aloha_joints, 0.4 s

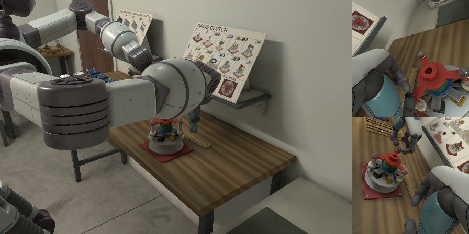R joints 26 98 -9 113 118 -52 -39, 560 -453 208, 0 -1 -100, 62 79 -1, 15, tips 24 33 133, 26 84 135, 9 55 92. L joints 126 21 -112 108 73 -39 43, 633 -165 156, -1 0 -100, -57 82 1, 5, tips 24 -40 133, 27 -76 136, 9 -56 78. Torso joints 493. Base. Camera -64 -1185 702, 54 73 -42, 80 -60 0
[2.203, 0.366, -1.960, 1.892, 1.272, -0.688, 0.757, 0.04, 0.024, -0.040, 0.133, 0.027, -0.076, 0.136, 0.009, -0.056, 0.078, 0.453, 1.713, -0.163, 1.978, 2.054, -0.903, -0.682, 0.13, 0.024, 0.033, 0.133, 0.026, 0.084, 0.135, 0.009, 0.055, 0.092, 0.493, 0.000, 0.000, 0.000]

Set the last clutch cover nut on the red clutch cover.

[2.208, 0.363, -1.953, 1.887, 1.288, -0.693, 0.748, 0.14, 0.024, -0.031, 0.133, 0.025, -0.085, 0.135, 0.009, -0.055, 0.085, 0.453, 1.712, -0.164, 1.978, 2.054, -0.903, -0.683, 0.13, 0.024, 0.034, 0.133, 0.026, 0.084, 0.135, 0.009, 0.055, 0.092, 0.493, 0.000, 0.000, 0.000]
